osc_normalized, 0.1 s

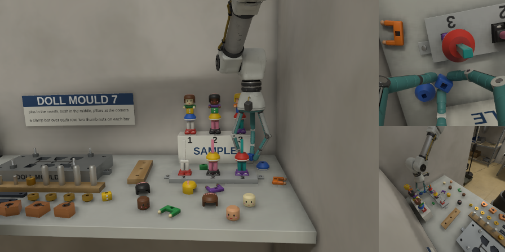R 341 -713 51, 0 0 -100, 85 52 0, 18, tips 0 -14 199, 14 7 199, -14 7 199. Base. Camera -541 -339 344, 96 -20 -20, -21 -98 -3

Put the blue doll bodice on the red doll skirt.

[-0.006, 0.008, 0.071, -0.001, 0.000, -0.224, 0.96, 0.000, 0.000, 0.000, 0.000, 0.000, 0.000, 0.000, 0.000, 0.000, 0.000, 0.000, 0.000]
